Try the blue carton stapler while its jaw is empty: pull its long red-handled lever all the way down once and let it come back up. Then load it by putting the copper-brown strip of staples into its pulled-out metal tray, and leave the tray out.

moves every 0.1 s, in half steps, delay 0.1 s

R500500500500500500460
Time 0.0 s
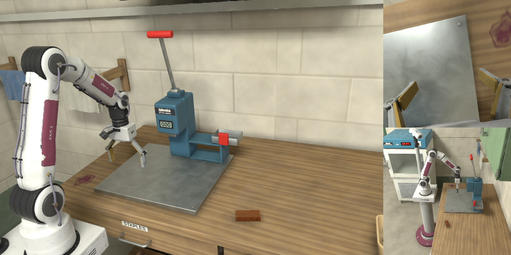C523 R421667541500600500409500542144

R502486500504504501460
R506464501510512502460
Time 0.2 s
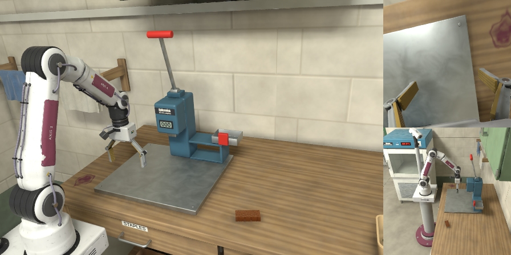C523 R421667541500600500409500542144

R512430500520522501500
R518402501530532503460
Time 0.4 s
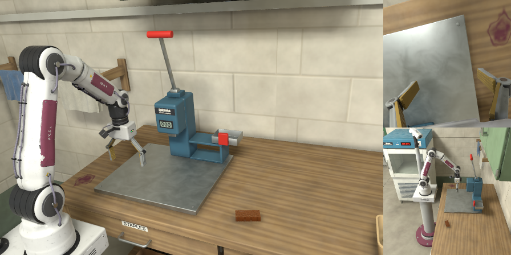C523 R421664541500600503411498545131

R524374500538540504460
R528356501544546505461
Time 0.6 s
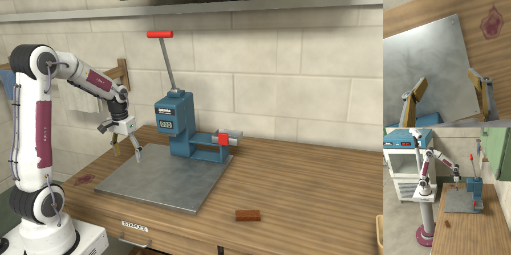C523 R423656541500599512415494553104

R530342501546548505500
R532338501548550506500
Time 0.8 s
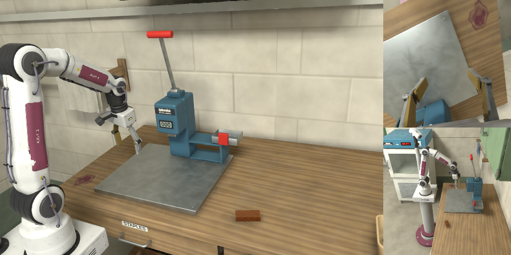C523 R425644541501597524423485562095

R533336499547548508500
R533336499547548508500
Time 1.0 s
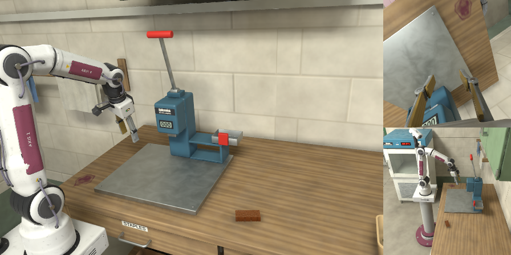C523 R428630541503593537433475570065

R535334498549548510500
R535334498549548510500
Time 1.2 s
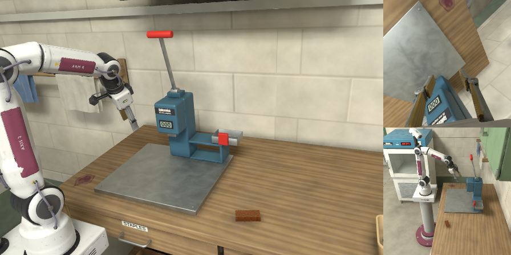C523 R430617541507587548443464574065

R537336498549546512500
R537336498548546514500
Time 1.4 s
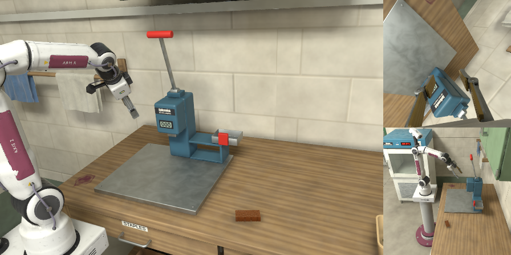C523 R433603541512580559455452575065

R539336498548544516500
R541336499548544516500
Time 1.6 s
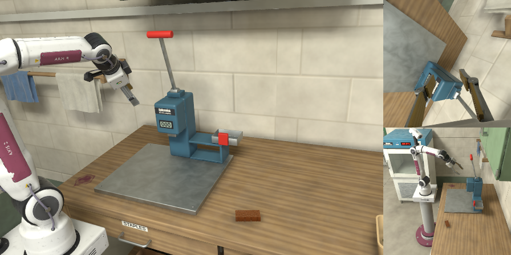C523 R436590541517572567467440573065

R542336501548542518500
R544336503549542520500
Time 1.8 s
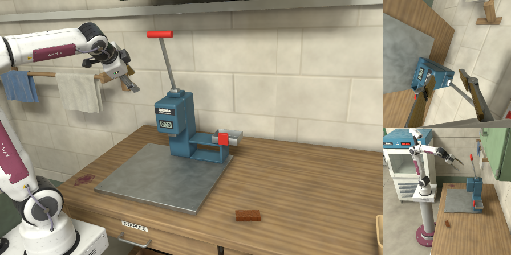C523 R440576541522564574479429568065

R549338508551542523500
R554342517553540525500
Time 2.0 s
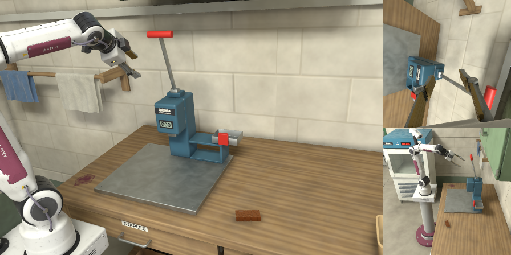C523 R443563541528555579491420559065

R561366538549536522500
R566402566541528519500
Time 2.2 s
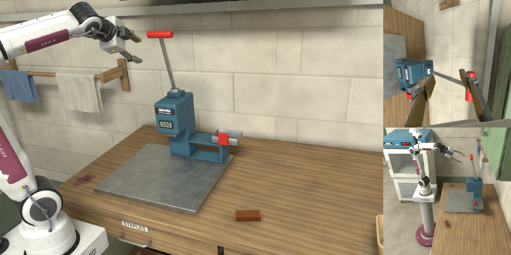C523 R448550542533545583503412547065

R563450583530520513500
R554494590
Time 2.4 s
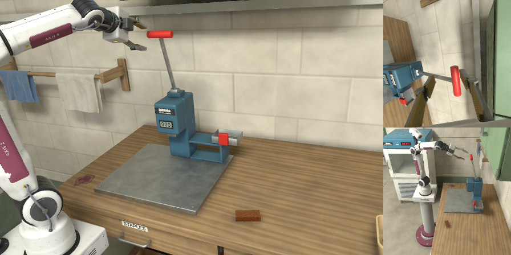C523 R453542547538538584512408536065

R543518584
R535528573
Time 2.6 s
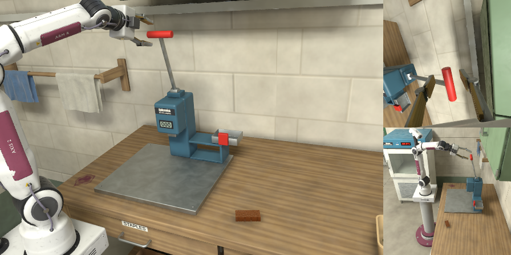C523 R457541554540535585515406532065

R524522553
hold
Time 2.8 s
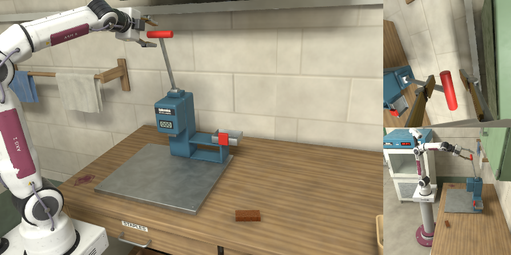C523 R460544560540534585515406531065

R504504513
hold
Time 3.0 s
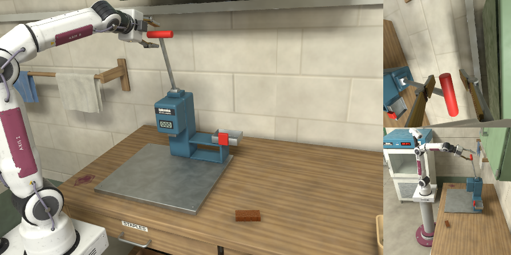C523 R461544563540534585515406531065

hold
R500502500
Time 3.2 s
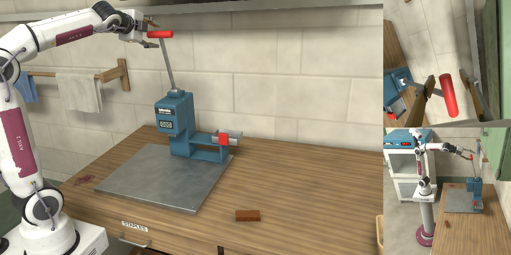C523 R461544563540534585514406531065

R500502500500500500460
R500502498500500500460
R500500498500500500460
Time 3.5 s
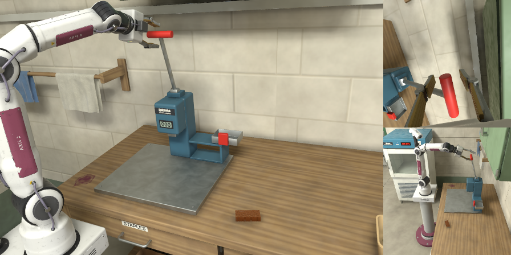C523 R461545563540534585514406531065

R500500498
R497504493500500500461
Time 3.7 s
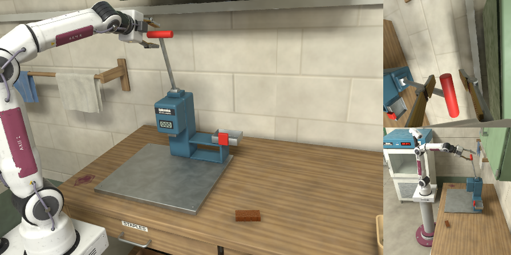C523 R461545563540534585514406531056

R489510478498500502500
R481518458
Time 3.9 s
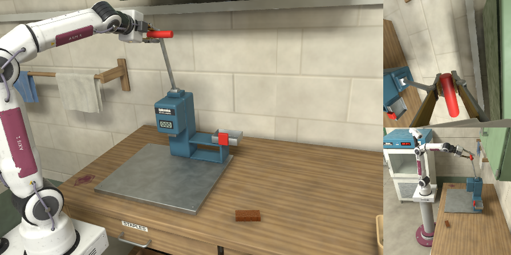C523 R461545563540534585514406531025

R469534432495500503500
R460550412493500503500
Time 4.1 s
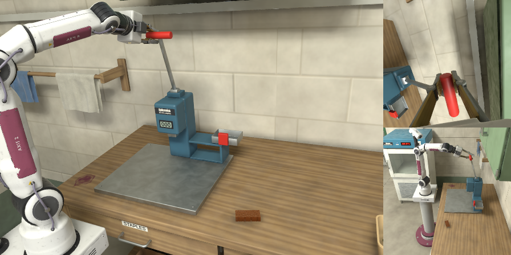C523 R460546560540534585514406531024

R452572397491500505500
R449590390489500504500
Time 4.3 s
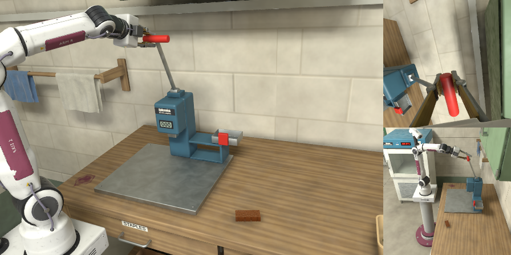C523 R457549554540535585515406532024

R451608393489500506500
R454622399487500506500
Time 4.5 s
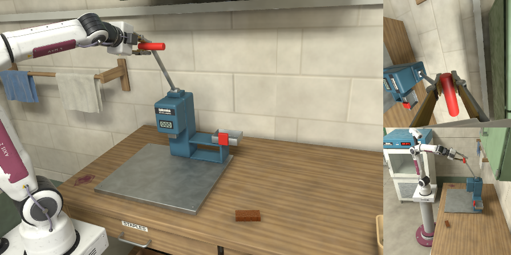C523 R453554545540536584515407533024

R460630412487500506500
R466632425489500506500
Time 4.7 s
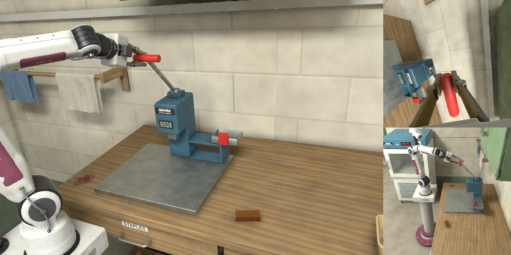C523 R449563536539539583516408535024

R473630441489500506500
R479618456489500506500
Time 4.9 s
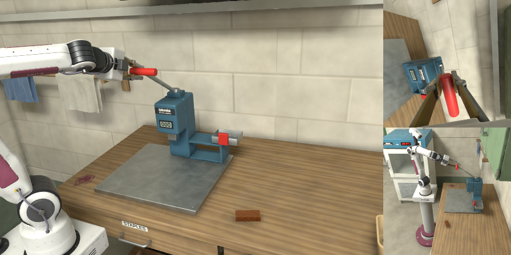C523 R446573530539541583517409537024

R485598469491500505500
R489580478491500505500
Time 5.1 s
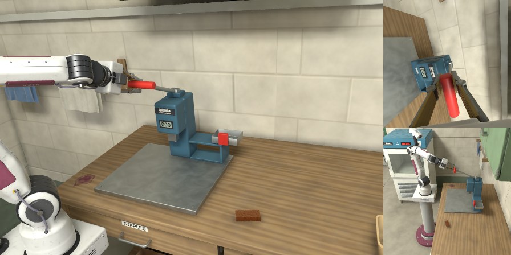C523 R444583526538543582518410539024

R492568487
R496558489
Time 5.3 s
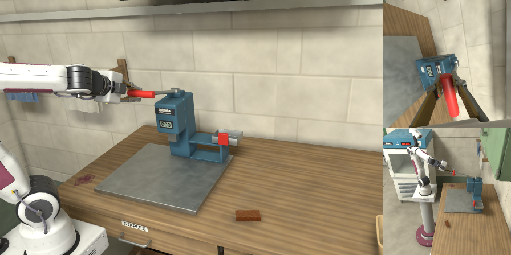C523 R443590524538544581519410540024

R497540493
R498520498
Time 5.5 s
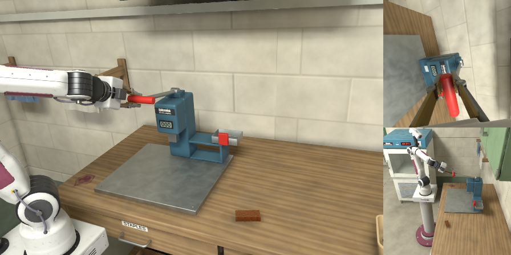C523 R442594523538546581519411541024

R502490502
R503466509500500500500
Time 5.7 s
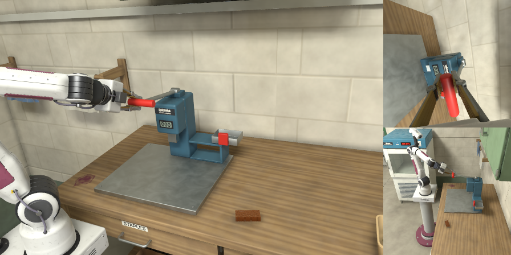C523 R442596522538546580519411542024

R507432517502500500500
R514402529507500497500
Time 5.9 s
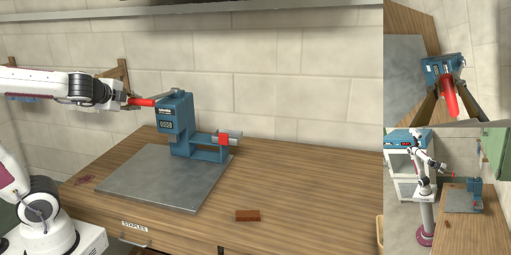C523 R442594522538547580520412543024

R519382542509500497500
R525372555511500496500
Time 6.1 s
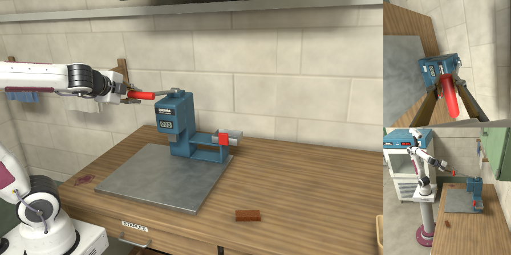C523 R443588524538547580520412542024

R531368568511500496504
R537372581513500494500
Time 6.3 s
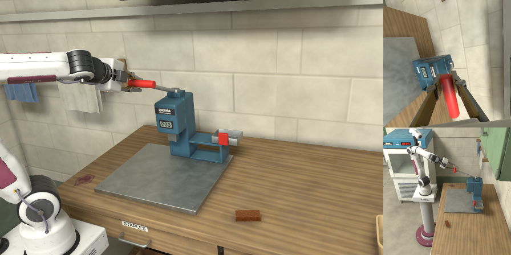C523 R445578528538545581519411541024

R542380590513500494500
R545390597513500494500
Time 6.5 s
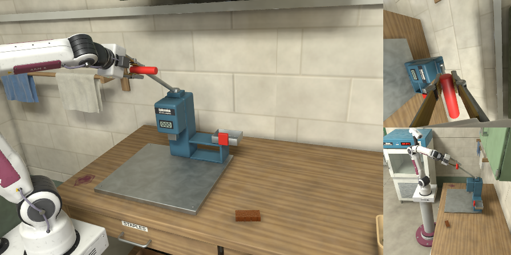C523 R448568534538543582518410539024

R545406599511500496500
R543422594511500496500
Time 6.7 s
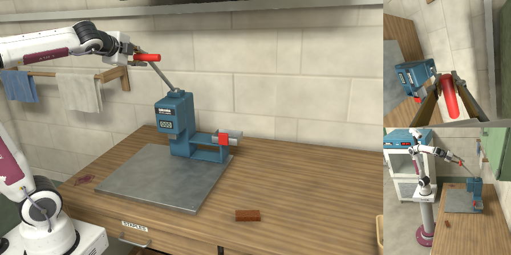C523 R451559541539541583517409537024

R539440583511500496500
R533454572509500495540
